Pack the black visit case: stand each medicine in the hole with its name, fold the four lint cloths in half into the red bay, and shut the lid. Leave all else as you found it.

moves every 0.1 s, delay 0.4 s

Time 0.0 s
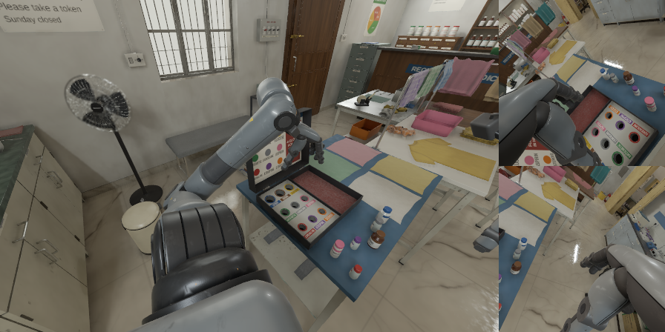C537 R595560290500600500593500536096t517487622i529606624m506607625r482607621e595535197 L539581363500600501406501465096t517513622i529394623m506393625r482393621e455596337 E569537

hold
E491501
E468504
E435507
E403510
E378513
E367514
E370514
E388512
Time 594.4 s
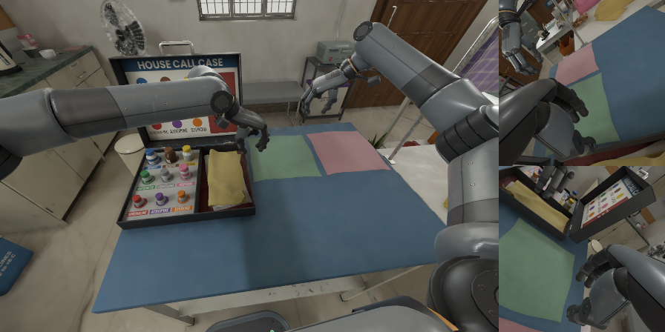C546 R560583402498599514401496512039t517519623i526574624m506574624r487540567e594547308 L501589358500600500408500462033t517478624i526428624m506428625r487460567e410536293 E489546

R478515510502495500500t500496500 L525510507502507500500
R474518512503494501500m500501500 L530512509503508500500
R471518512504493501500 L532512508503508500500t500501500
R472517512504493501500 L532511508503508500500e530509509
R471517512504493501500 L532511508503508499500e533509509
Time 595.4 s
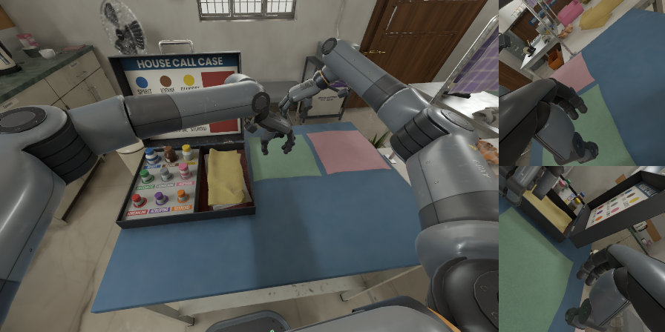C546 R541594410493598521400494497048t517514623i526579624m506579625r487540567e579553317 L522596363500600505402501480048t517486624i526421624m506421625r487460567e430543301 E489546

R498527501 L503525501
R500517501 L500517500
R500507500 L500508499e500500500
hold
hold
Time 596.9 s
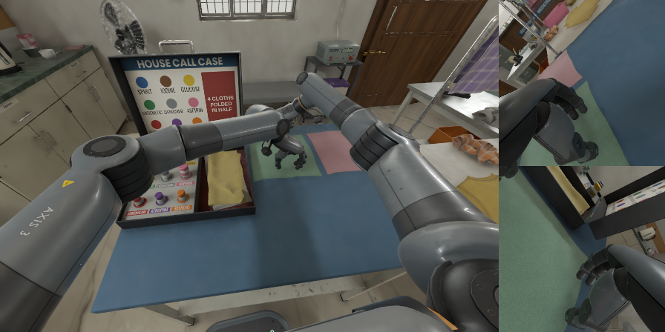C546 R530618414492596528401495489048t517514623i526579624m506579625r487540567e567562320 L534618366501600509400502490048t517486624i526421624m506421625r487460567e445556302 E489546

R499504500500500500500
Lt501500500
L500503500i500499501
Rt500504500i500498500m500497500 Lt501497500i500502501m500503500
Rt500509500i499492500m500492500 Lt501491500i499508500m500509500
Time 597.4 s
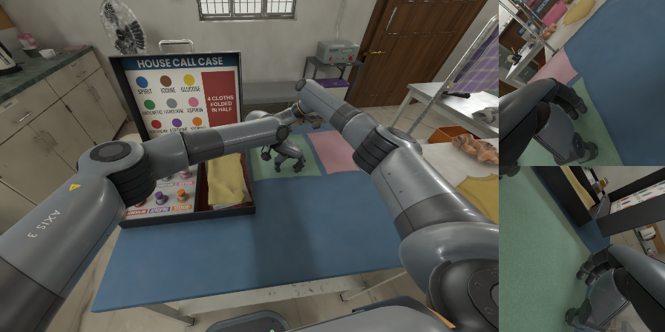C546 R530622414492595530401495489049t517514623i526578624m506579625r487540567e568564320 L534621367501600509400502490048t516485624i526421624m506421625r487460567e446558303 E489546

R501503500t500502500i500499500m500498500 Lt500499500i500502500m500502500
R501503501t501508499i500497500m500498499r500500499 Lt501493499i500505499m500502499r500500499
Rt502513498i499493499m500496498r500500497 L499503500t501488498i499509499m500504499r500500497
Rt502516497i499490499m500493498 Lt501484497i499511498m500507498
Rm500494499r500500497 Lm500506499r500500497
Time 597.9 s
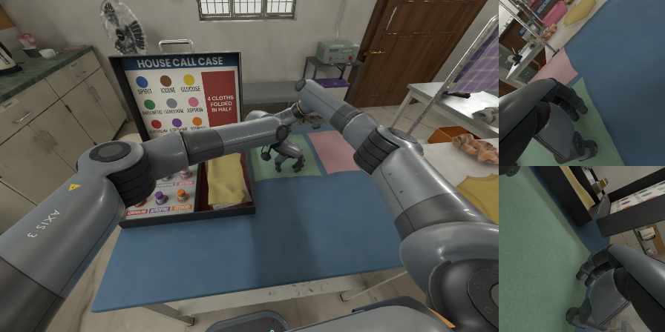C546 R529622414492595530401495489042t516518623i526576625m506574625r487540567e568564320 L534621367501600509401502490040t517481624i526423625m506426625r487460567e446558303 E489546

Rt500508499i499491499m500495500r500500497 Lt501491498i499510499m500506499r500500497
Ri499491499m500496500r500500497 Lt501494499r500500497
Rt500504500i499492499m500496500r500500497 Lt501494499i499507499m500504499r500500497
Rt500504499i499492499m500496499r500500497 Li499507499m500504500r500500497
Rt499489503i500501501m500503502r500500506 Lt500498500m500503500
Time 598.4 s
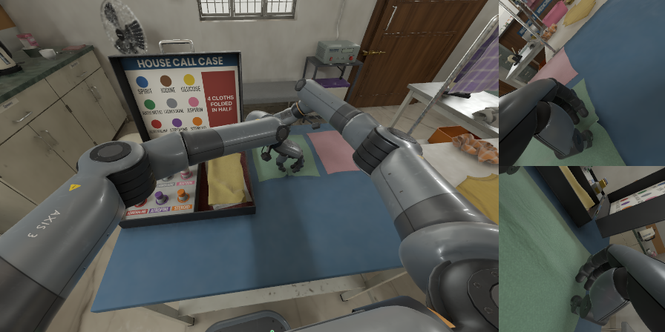C546 R529622414491595530401494489020t518533621i526571624m506568623r487540563e568564320 L534621366501600509401502490020t517467621i526431624m506432623r487460563e446558302 E489546

Rt499488503r500499506 Lt500501501i500502500m500501501r500499498
Ri500503501r500500506 Lt500502501r500499498
Lt500503502r500499499
Ri500502500 Lt500503501i500500501r500499500
Lm500499501r500499502
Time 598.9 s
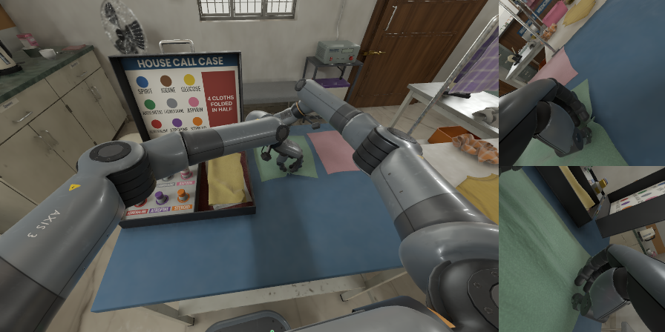C546 R529622414491595530401495489017t517533622i525566624m506565623r487540563e568564320 L534621366501600509400502490010t518464621i525437624m506437623r487460559e446558303 E489546

Ri500502501 Lr500500503
Ri500502501 Lt500501501r500501504
Rt500499500i500503501m500501500 Li500499500
Rt500494500i501509500m500506500 Lr500500503
Rt500489500i502516500m500511500 Lr500500502
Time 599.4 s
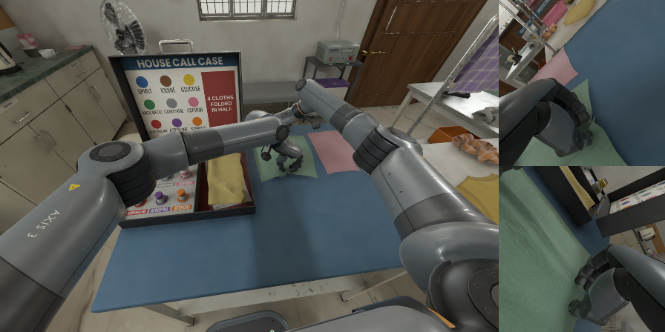C546 R530622414492595530401495489025t517526623i525567624m506568625r487540566e568564320 L534621367501600509401502490014t517468623i525438624m506437624r487458559e446558303 E489546

R500503500i502518500 Lm500500501r500500502
Rt500491500i501515500
Rt500494500i501509499 Lr500500501
Rt501494500 Li500500501r500500501
Ri500496500
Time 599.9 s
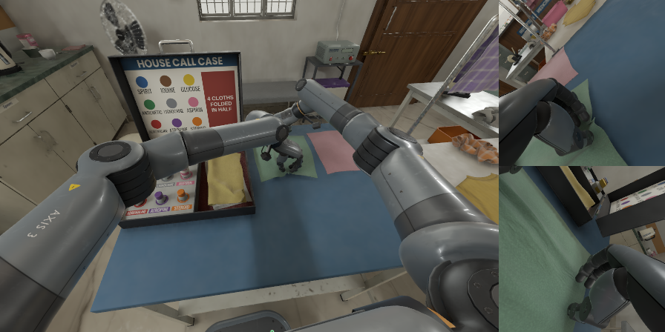C546 R530622414492595530401495489040t517520623i526575625m506576625r487540566e568564320 L534621366501600509400502490015t517468623i525438624m506437624r487459564e446558303 E489546

Rt501495501i499493501
Ri499493501 Li500501500m500501500
Rt501502500i500499500m500498499
Rt501508499i500499500m500496499r500500498
R502503501500500501500r500500497
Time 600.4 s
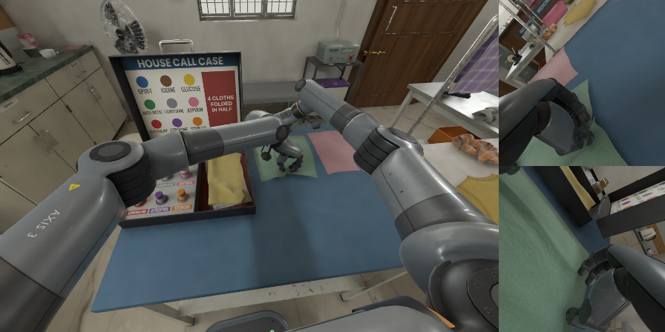C546 R530622414492595530401495489050t516515623i527585624m506579625r487540566e569564320 L534621366501600509400502490014t517468624i525438625m506437625r487459565e446558303 E489546

R501504500500499502500t500505500 Lt500499500
Rr500500497
R500504500499500501500t500501501m500499501
Rt501500500r500501498 Lr500500501
R499504501r500501500
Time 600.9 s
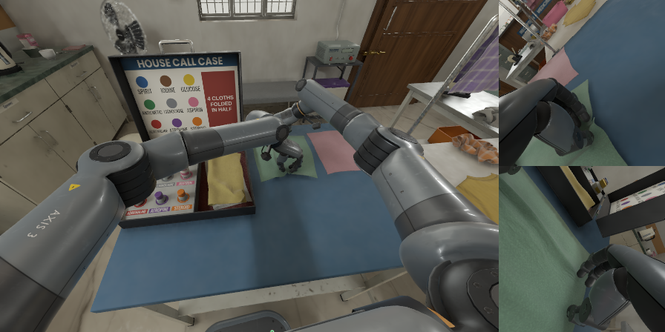C546 R530622414491595531401494489043t517520623i527582625m506575624r487540564e568564320 L534621366501600509401502490014t517469624i525438625m506438625r487459565e446558303 E489546

Rt501500500i500499500m500499500r500500501 Li500501500
Rr500500502
Rt501505500i500497500m500498500r500500502
Rt501510499i500495500m500495499r500500499
Rt501516497i499492499m500493498r500500497 Lm500501500
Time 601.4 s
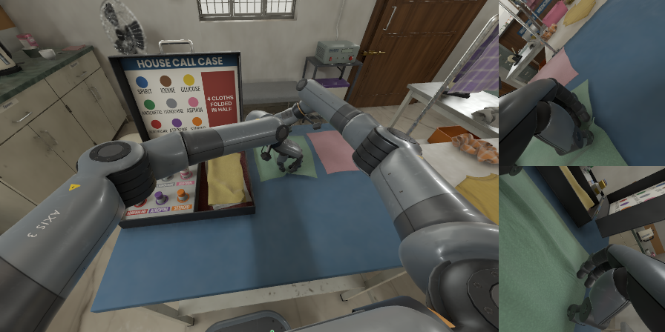C546 R530622414490595530401493489041t516520623i527580625m506574625r487541562e568564320 L534621367501600509401502490013t517468624i525438625m506438625r487459566e446558303 E489546

R499504500t501516497i499493499m500493498
Rt501512497i499493499m500494499r500500497
Rt501507498i500494499m500495499r500501497
Rt501504499i500494499
R502503501500500500500t500503500i500494499m500497500r500501498
Rr500501498
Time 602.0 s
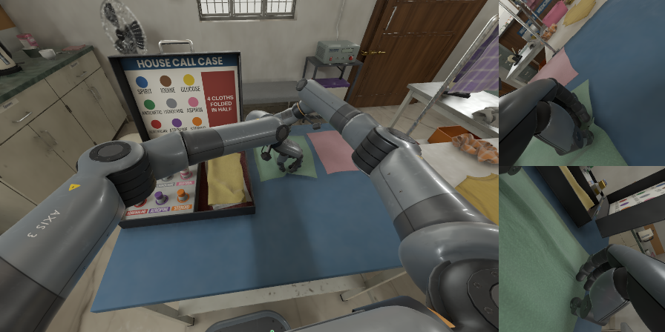C546 R530622414490595530401493488021t517533621i526574624m506567623r487541561e568564320 L534621366501600509401502490013t517468624i525439625m506439625r487459566e446558303 E489546

Rt500500501i500496500
Rt499486504i500497501m500506502r500498510
hold
R500501501500500500500i500497501 L500501501500500500500
Rt500494501
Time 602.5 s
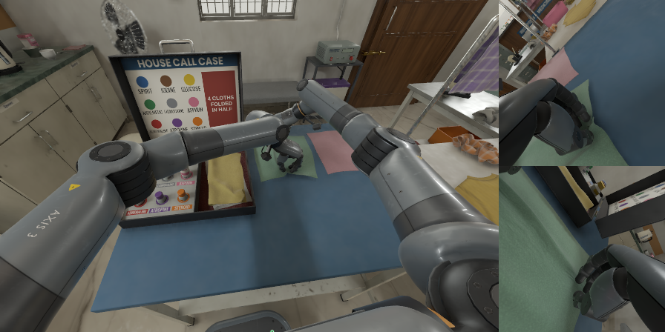C546 R530622414489595530401492488009t518540620i526569623m506561622r487542557e567564320 L534621366501600509401502490013t517468624i525438625m506439625r487459566e446558303 E489546

Rt500494501
Rt499494501i500501500
Rt499493501
hold
R502501500t499493501 Lt500497499i500502499m500501499
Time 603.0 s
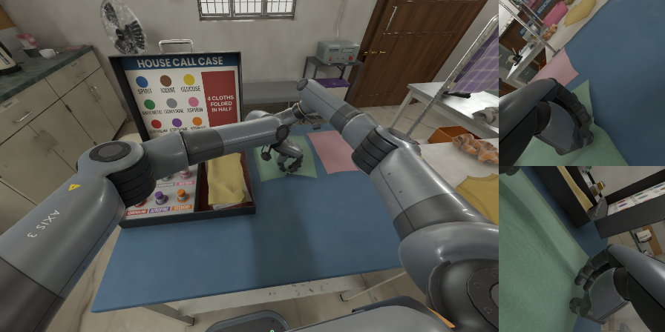C546 R529622414488595530401492488021t517529623i525567625m506567624r487540567e568564320 L534621366502600509401503490012t517468624i525439625m506439625r487459566e446558302 E489546

R503495500500500498500 Lt500492498i500504499m500503499r500500499
R503489500500501496500 L500500500t501487496i499507498m500506498r500500497
Rt500501500 Lt501486496i499507498m500506498
R499497500t501503500 Li500506498m500505498r500500497
R499499500t501504499 Lt501494498i500504499r500500497
Lt501495498i500505499m500502499
R500500500t500501500 Lr500500497
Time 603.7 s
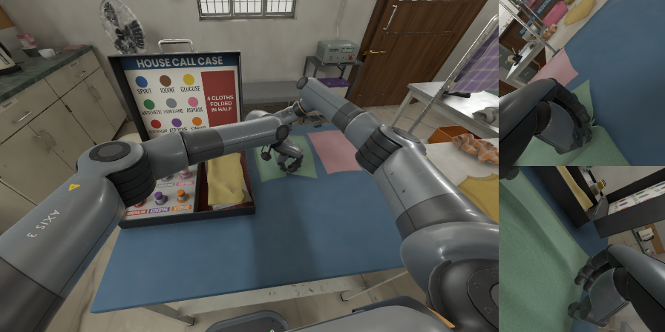C546 R530619414492595530401495489029t516522624i525568625m506567624r487540567e570563319 L534621366501600509401502490003t517462622i525442624m506442623r487459565e446558302 E489546

Lm500503500
R499499500t500496500i500504499m500504500 L499500500t501495498r500499497
R500494498499500500500t500491500i501509500m500510500 L500495499i500505498m500503499
R501489496498500500500t500490500i501511500m500511500 L501491496r500499498
R501487492496500499500t500492500 L502491489t501494498r500499499
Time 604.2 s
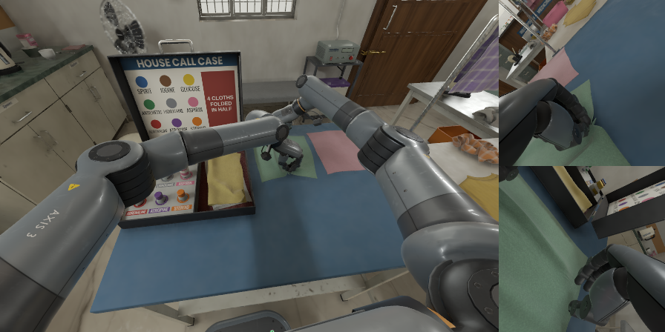C546 R530619414492595530401495489025t517526623i525568625m506567624r487540567e570563319 L534621366501600509401502490000t517454620i524445623m506446622r487459560e446558302 E489546

R501488487495500499500t500496500 L502495482r500499499
R502493483496500500500i500501500 L501498480
R502498481496500500500 L502499480t500505503i500502501m500501502r500502510
R503500480495500499500 L502500479e489493500
R502500479494500499500e517497492 L502500479t500503503i500503501m500502502e491491500
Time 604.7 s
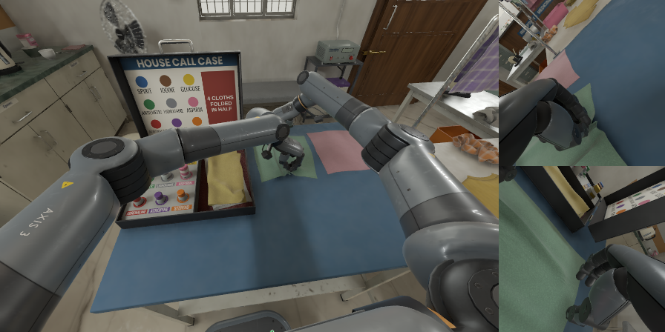C546 R530615412493596527401496489046t517516624i526578625m506578624r487540567e572561319 L535618364501600509401502490000t517455620i524445623m506447622r487458557e443556302 E489546

R502500479495499500500e516495493 L501500480t500502501i500502500m500501500e491492500
R502500480495499500500e514498493 L502500480t501494498i500505498m500503498r500500499e493494498
R501500488 L502500487t502487496i499508497m500507497r500500497
L500500496t501490497i499506498m500505498
Lt501498499i500503499m500501500r500500497
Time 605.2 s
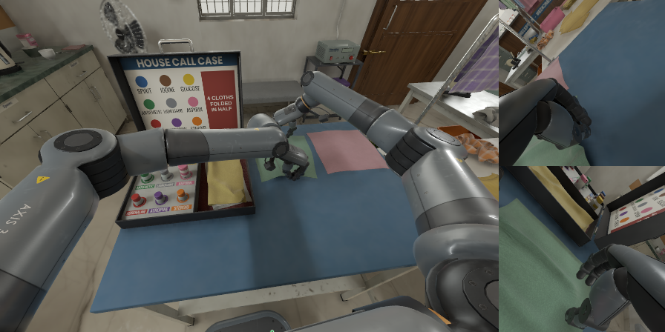C546 R531613402494598519401496490048t517514624i526579625m506579624r487540567e583561314 L536618353501600509401502490000t517459623i524446625m506448625r487460566e436552302 E489546

R500500500 Lr500500497
Lr500500497
Rt500502500i500499500m500499500 Lr500499498
R503500495499500500500t500507500i499493500m500494500 L497498502499500500500t500499500i500501500m500499500r500499500
R508500490t500512500i499488500m500488500 L492496505498499500500t500505500i501495500m500493500r500500503
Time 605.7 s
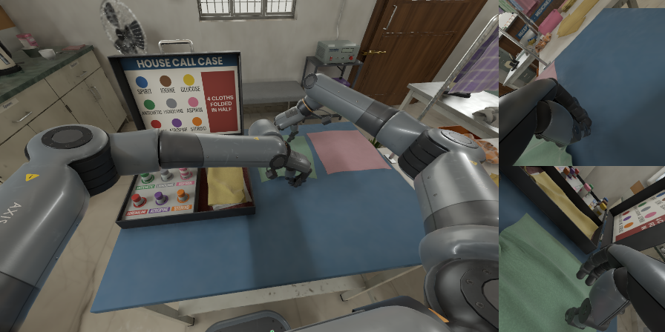C546 R532613396494599514401496489048t517514624i526579625m506579624r487540567e587560312 L536618347502600509400502490000t517458623i524447625m506450624r487459563e434550302 E489546

R514499484498500499500t500512500i499488500m500488500 L487493507497499500500t500510501i501493500m500489501r500501505
R517498478496500499500t500504499i500498499m500499499r500500499 L484491509496499500500t500511501i501490501m500488501r500501505
R519498475496500499500t500499500i500498500m500499500 L482491511496498500500i501491500m500492500
R519499476496500499500t500503500i500497500m500497500 L482492512496498500500t500504500
R519499476496500499500t501509498i500495499m500495499 L483495512497499500500
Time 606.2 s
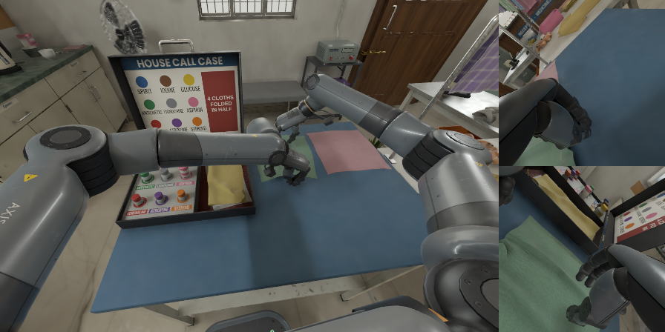C546 R534613394494599513401496490036t517521624i526573625m506573624r487540567e590560311 L534617348501600508401502490000t517460623i524447625m506448624r487459562e433550302 E489546

R519499476495500499500t500501500i500499500m500500501 L482497514
R519499476495500499500t500501500i500499500m500500501r500500501e517489483 L483499515
R519499477496500499500t500507498i500496499m500496499r500500499 L483501515
R517505477496500499500t500500501i500499500m500498499r500500501 L486506513
R512513478t500504499i500498500m500496499r500500499 L489511511e501505500
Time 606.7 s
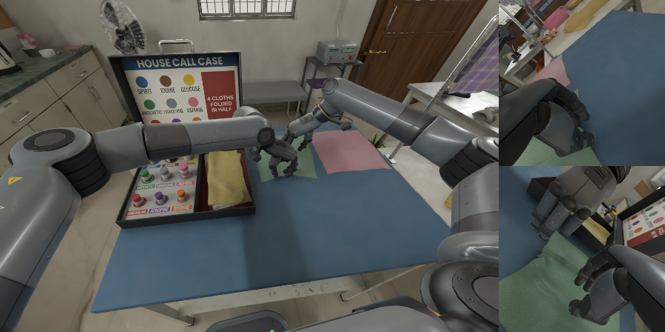C546 R544612381496600507401497490020t517529623i525565624m506566624r487540566e601557302 L525613354502600501401502487019t517471624i525436625m506436624r487460566e429551301 E489546

R507516483t500496501i500502501m500501501r500500501 L493513506e501504500
R503513490499500500500 L498511502
R501507495 L500506500
R500503498i500501500
L499500500
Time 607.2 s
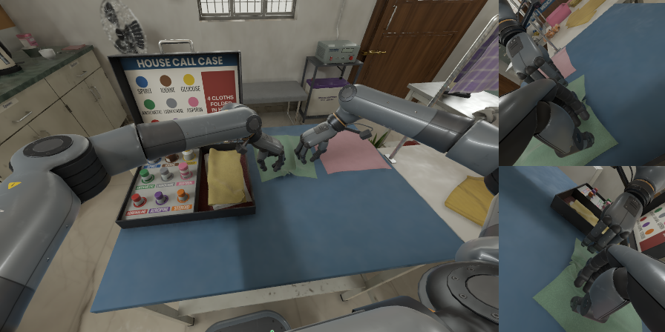C546 R553614368498600501400498490015t517532623i525563624m506563624r487540566e609553292 L517615362502600501401502487019t517471624i525435625m506436624r487460566e428554301 E489546

hold
hold
R499503500 L501503500
R499508500 L501507500
R499510500 L501509500
R500509500 L500508500
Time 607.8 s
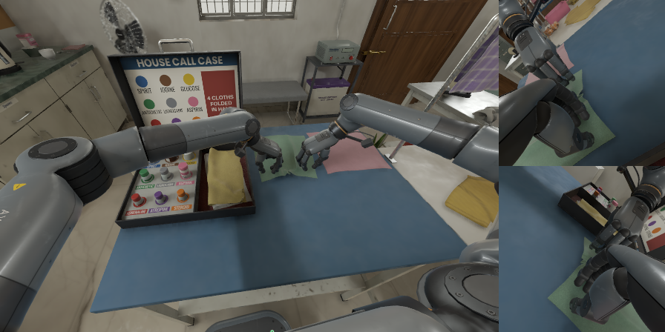C546 R554618365498600500400498491018t517530623i525564625m506564625r487540567e611553291 L516618362501600501401501487019t517471624i525435625m506436624r487460566e428555301 E489546

R500505500 L500505499
L500504499
Rt500499501
L500504500
R501503500
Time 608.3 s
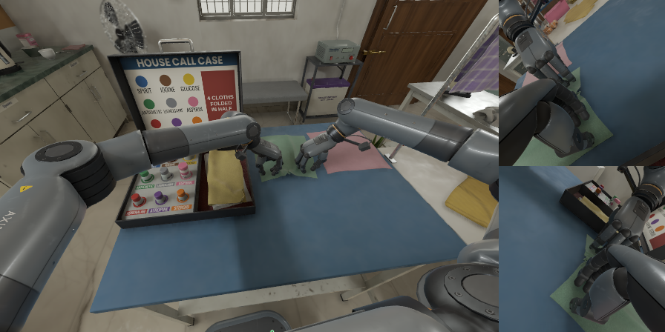C546 R553621365498600500400498490018t517530623i525564625m506564625r487540567e610555291 L516621363501600501401502487019t517471624i525435625m506436624r487460566e429557301 E489546

R503503499 L500504498
R505503497 L499504496t501501500i500501500
R508503495t500497500 L499504493
R511503493t501496501 L498504490
R512502492t501494501 L498503488
R513502492 L498503488
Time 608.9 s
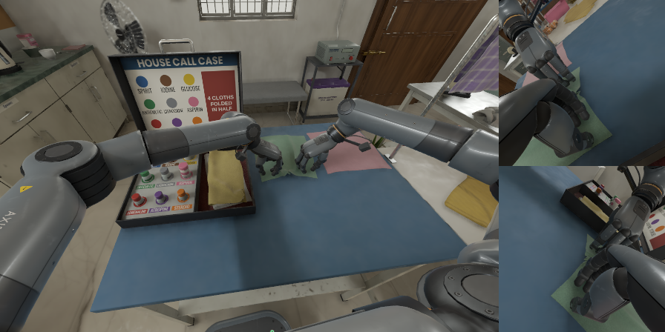C546 R554621365498600500400498490017t516531623i525564625m506564625r487540567e611555291 L516621362501600501401501487019t516470623i525435625m506436624r487460566e429557301 E489546

R513502492t502494501 L498503489t502502500
R512502492t502494501 L499503489
R510502494i500499500 L499503490t503502501
R508502495t502494501 L499503493
L499503496t501500500
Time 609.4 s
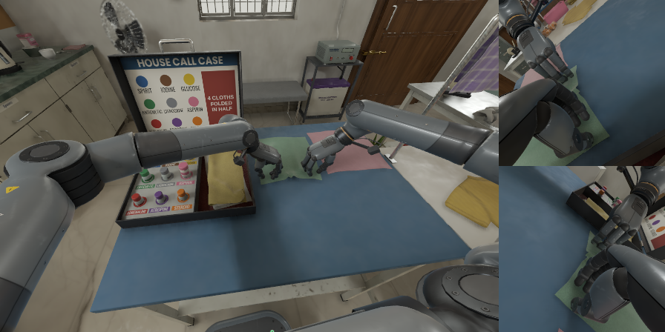C546 R559621362498600500400498490017t516531623i525565625m506564625r487540567e613553288 L515621358502600501401502487018t516470623i525436625m506436624r487460566e424556300 E489546

L500503497t501496499i500503499m500503499r500500498
Lt500497499r500500497
Li500502500m500502500
Lr500500497
R502502499t501496501 L500502499499500500500t501499500m500499500
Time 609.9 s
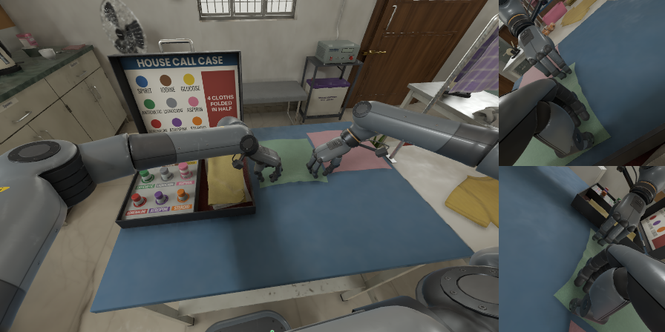C546 R563621359498600500400498490019t517529623i525564625m506564625r487540567e615551285 L515621355502600501401502487018t517470623i525436625m506436624r487460566e422555299 E489546

R502502496 L501503495r500499499e501497501
R503502492 L501503491m500499500
R504502486 L502502485t500501500r500500501
R505502482t501497501 L502502481r500500502
R505502481 L502502480i500499500
R505502481t502498501 L503502480t501501501
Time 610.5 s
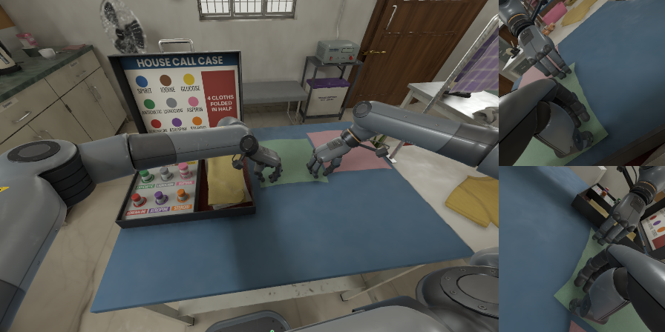C546 R563622359498600500400498490020t517528623i525564625m506564625r487540567e615550284 L515621354502600501401502487015t516469623i525438624m506438624r487459562e422555299 E489546

R504502481 L503503480r500500501
R504502481 L502502480
R504503484 L502502483
R503503488t503498501 L502503487r500501501
R502502493 Le499495500
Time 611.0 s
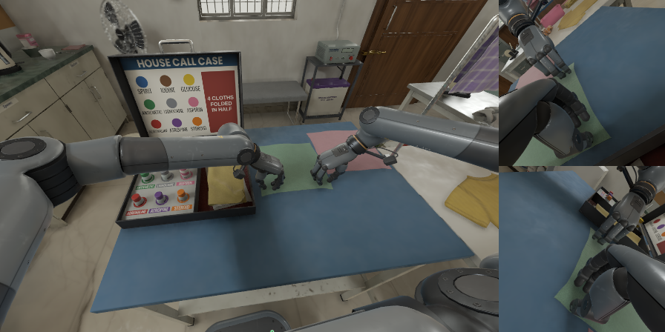C546 R565622351498600501400498490020t516528624i525564625m506564625r487540567e617545278 L516621346502600501401502487016t516470623i525437624m506437624r487459564e418553298 E489546

L500503496
R501503498
Rt504497500
L500502498
R501496498 L500498498
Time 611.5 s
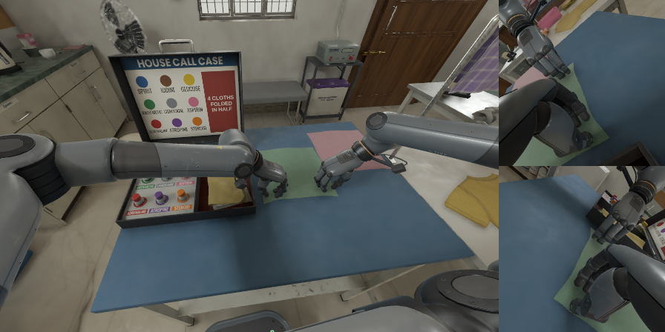C546 R566621344498600501400498490019t516529624i525564625m506564625r487540567e618540274 L517621339502600501401502487016t515469623i525437624m506437624r487460565e416550298 E489546

R501488498 L500493498
R499481507t499500500 L500487499
R497480517t498502500 L500485500t500501500i500498500m500498501r500500501
R496487517t497502500e497504511 L500490500
R498496508
hold
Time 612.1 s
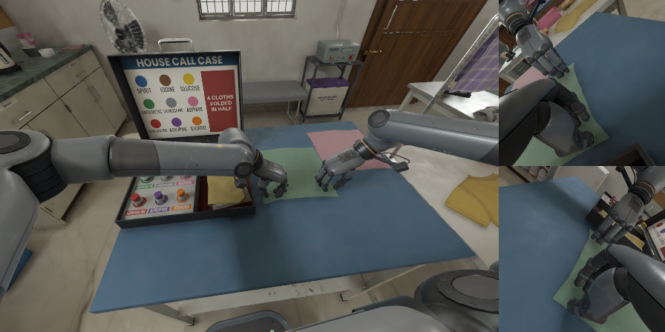C546 R566619344498600500400498490021t520527624i525564625m506564625r487540567e618539272 L517620338501600500401501487016t517470624i525437624m506437624r487460566e415549297 E489546

hold
hold
hold
R497499515500501499500t500497500i500504500m500504500 L503498502t500504500i500496500m500496500
R495497529t500492500i501509500m500509500 L507496504t500510500i501491500m500490500
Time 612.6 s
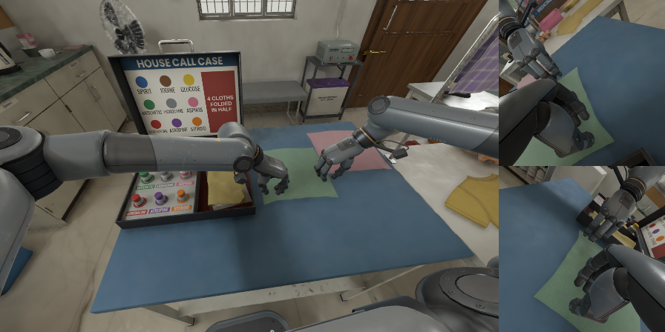C546 R565614349498600500400498490019t517528624i525564625m506564625r487540567e617540276 L517616338502600500401502487019t517471624i525435624m506436625r487460566e415547297 E489546

R494497534500500499500t500487500i501514500m500514500 L512496506t500514500i501486500m500486500
R494498534t500487499i501513500m500513500 L515497507500501500500t500513500i501488500m500488500
R493497533501501498500 L517498506
R491497532 L517500506500501501500m500497500
R486498530t500498500 L516500506500502500500
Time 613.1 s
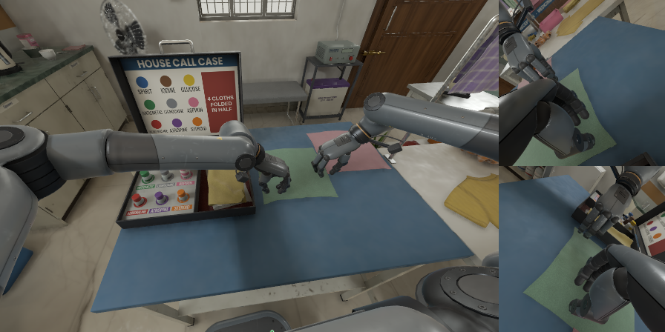C546 R564613356499600500400499491026t517526624i525568625m506568625r487540567e616545281 L519615339502600500401502487027t517475624i525431624m506431625r487460566e417547298 E489546

R480500527 L516500506
R476502523 L516500506501501500500
R474502521501500501500e479505521 L517500506
R473502520 L517499506500501500500
R472502519 L516500506500502500500e521500503
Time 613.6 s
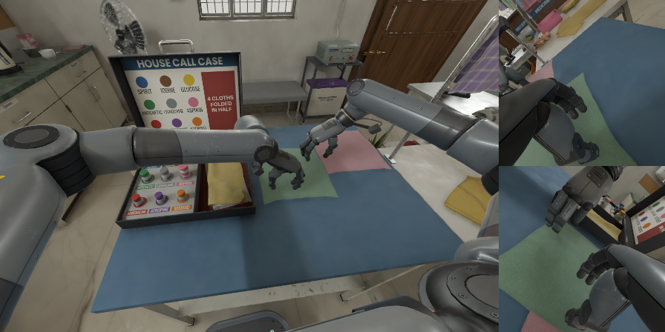C546 R559612373500600500400500492052t516513623i527581625m506581625r487540567e607555295 L528614343501600500401501489052t517487624i527420624m506419625r487460566e426549301 E489546

R473505519500501501500 L514504505e518500502
R476507517 L512508504e514505501
R485510510 L507508502
R495511504 L502506501
R499507500
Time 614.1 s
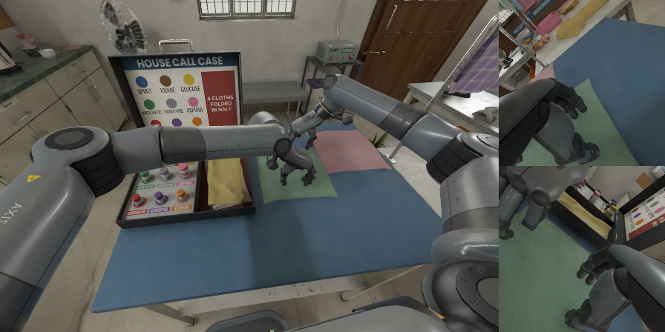C546 R545614386499600500400499492053t516512623i527581625m506581625r487540567e595559307 L537615346501600500400501492052t517487624i527420624m506419625r487460566e436551302 E489546

hold
L499500500
hold
hold
hold
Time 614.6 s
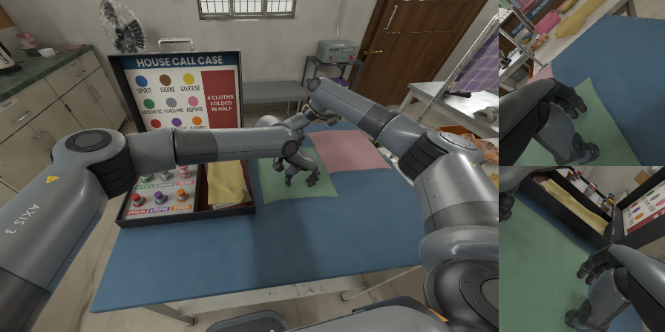C546 R538617390499600500400499493053t516512623i527581625m506581625r487540567e587561312 L540617347501600500400501492052t517487624i527420624m506419625r487460566e440552303 E489546

R499505499 L501505499
R498510498 L502509499500500501500
R498511498500500499500 L502510499
R500509499 L501508500
R500505500
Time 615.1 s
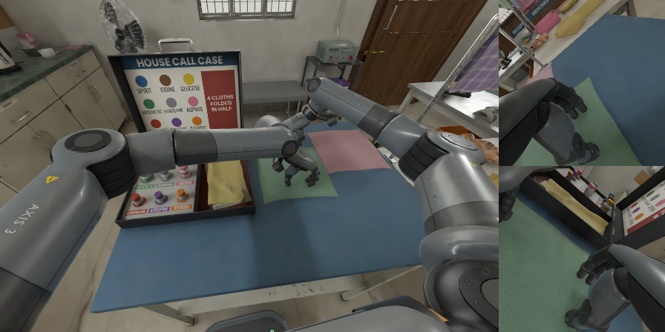C546 R538618391499600500400499493053t516512623i527581625m506581625r487540567e587561312 L540618347501600500400501492052t517487624i527420624m506419625r487460566e440553303 E489546

R500502500 Lm500499500
L500503500m500499500
hold
Rt500504500i500497500m500498500 Lt500496500i500502501m500502501
Rt500509500i499492500m500492500 Lt500491500i499508500m500508500
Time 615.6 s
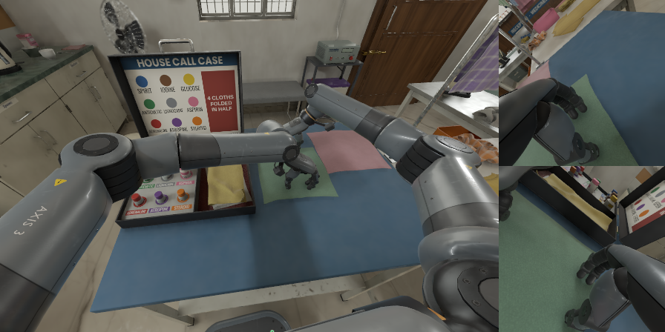C546 R537622390499600500400499493053t516512623i527581625m506581624r487540567e587563312 L541621347500600501400500492052t517487624i527420624m506420624r487460566e442554303 E489546

Rt500513500i499488500m500488500 Lt500488500i499512500m500512500
Rt501501500i500499500m500498500 Lt501489499i500506499m500506499r500500499
Rt502512498i500495499m500495499r500500498 Lt502478495i499512498m500510497r500500497
Rt503524494i499489497m500491497r500500497 Lt503470490i499517496m500513495
Rt503532491i499485497m500486496 Lt502476492r500500497
Ri499487497m500488496r500500497 Lt501488496i499512497m500508498r500500497
Rt501509498m500494499r500500497 Lt499502502i500505500m500502501r500500497
